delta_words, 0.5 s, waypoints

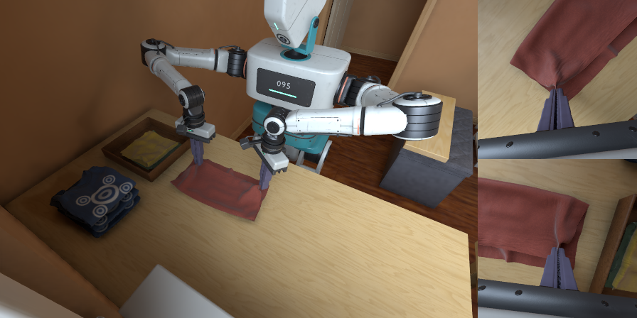R -149 648 634, -3 100 -6, -90 0 43, 2. L 84 646 521, -7 100 -2, -40 0 92, 2. Base. Camera 690, 0 71 70, 100 0 0

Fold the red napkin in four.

R right 5 down 16 away 11 tipaway 1 cw 1 open 3 L right 6 down 15 away 10 cw 2 tipright 1 open 2 B500500500
